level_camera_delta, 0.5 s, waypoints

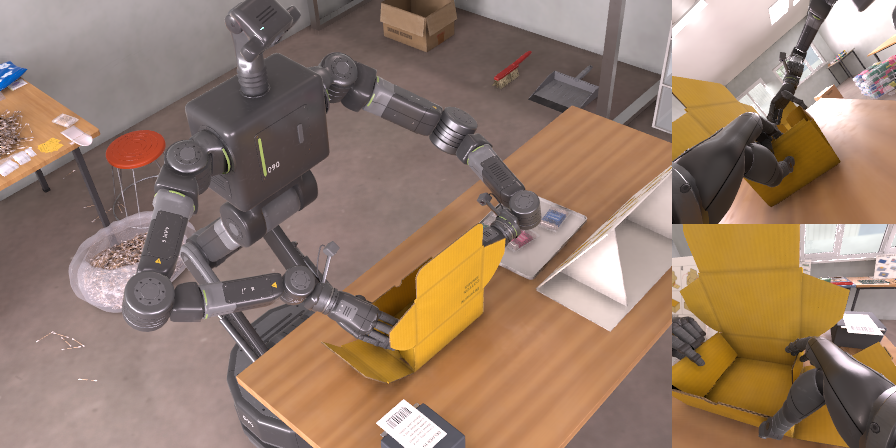R -33 1302 1137, 58 74 35, 62 -13 -77, 96, tips 15 -18 120, 21 109 122, 7 111 122, -15 109 120, -28 103 103. L 124 1318 1262, -50 78 -38, 63 63 46, 4, tips 17 -37 122, 19 -67 126, 6 -45 67, -10 -41 60, -22 -40 54. Base. Camera 1381, -8 66 74, 99 11 0

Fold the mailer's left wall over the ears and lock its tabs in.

R500502500501500501500t499500501i500500500m497499500r503496501l500502499 L498505501515501481496t501479491i502533485m500501500r500499499l500500500 B500500500
